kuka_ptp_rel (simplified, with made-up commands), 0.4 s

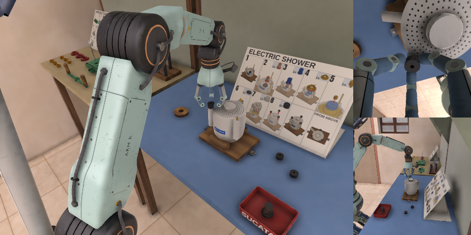R joints -9 19 83 -2 68 160, 508 81 171, 0 0 -100, -87 -49 0, 25, tips 0 -20 145, 17 11 146, -19 9 146. Torso joints 185. Camera -94 -310 658, 58 55 -60, 62 -77 -11

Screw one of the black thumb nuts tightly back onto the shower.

PTP_REL {A1 -0.04, A2 0.05, A3 -0.13, A4 -0.10, A5 0.15, A6 -45.66}
GRIP(32.0)
SET_thumb({thumb_x 0.0, thumb_y -2.4, thumb_z 0.6})
SET_index({index_x 2.4, index_y 1.6, index_z 0.1})
SET_middle({middle_x -1.6, middle_y 1.4, middle_z 0.1})
